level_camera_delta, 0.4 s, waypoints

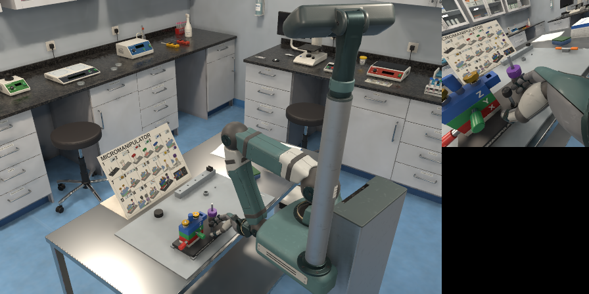R -33 1069 1240, -85 53 2, 6 6 100, 52, tips 15 13 124, 24 79 125, 6 80 125. Base. Camera 1125, 0 49 87, 100 0 0

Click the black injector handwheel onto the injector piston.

R521440503505503501502t500500500i500502500m500502500 B500500500
